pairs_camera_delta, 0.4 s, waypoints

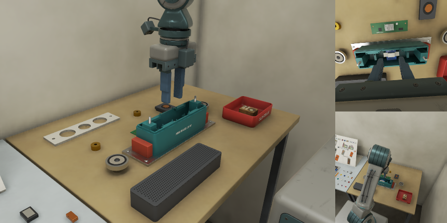R 11 -38 647, -3 91 41, 64 -30 71, 35. Camera 1138, 2 -91 -41

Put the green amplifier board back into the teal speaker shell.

position x=-55 y=+28 z=+63 rotation rx=-0.3 ry=+0.0 rz=-0.3
